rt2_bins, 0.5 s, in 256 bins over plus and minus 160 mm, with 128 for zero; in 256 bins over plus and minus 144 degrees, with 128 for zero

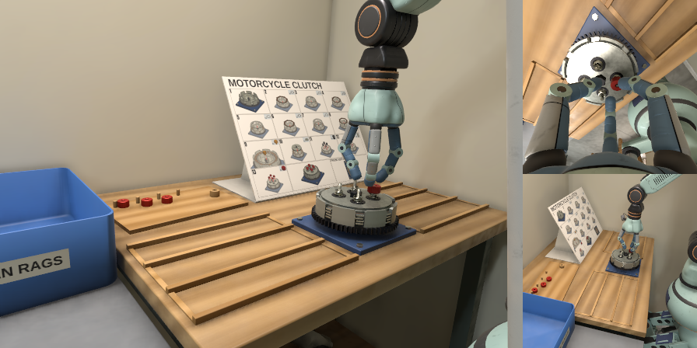R 273 6 104, 0 1 -100, -95 -32 0, 28, tips 0 -22 146, 19 12 146, -19 12 146. Base. Camera -197 486 258, 85 -47 -24, -48 -88 4

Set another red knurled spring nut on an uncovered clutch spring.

0 192 199 128 128 128 166 201 128 128 128 128 128 128 128 128 128 128 128 128
